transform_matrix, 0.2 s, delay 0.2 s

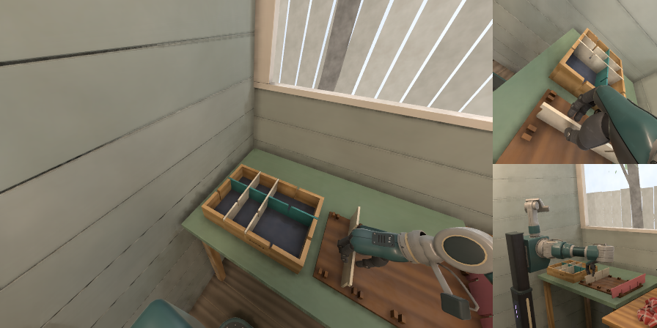R 415 -127 72, 1 0 -100, 1 100 0, 18, tips 15 31 125, 24 63 125, 6 63 125, -10 41 66, -21 40 59. Base. Camera 125 39 572, 64 39 -67, 52 -86 0
matrix: -1.000 0.012 0.008 0.415 0.012 1.000 0.004 -0.127 -0.008 0.004 -1.000 0.072; gripper: 0.018; thumb: 0.015 0.031 0.125; index: 0.024 0.063 0.125; middle: 0.006 0.063 0.125; ring: -0.010 0.041 0.066; little: -0.021 0.040 0.059
base: 0.000 0.000 0.000

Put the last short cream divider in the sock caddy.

matrix: -1.000 0.012 0.008 0.414 0.012 1.000 0.005 -0.127 -0.008 0.005 -1.000 0.072; gripper: 0.001; thumb: 0.015 0.040 0.125; index: 0.024 0.056 0.125; middle: 0.006 0.055 0.125; ring: -0.010 0.040 0.065; little: -0.022 0.040 0.059
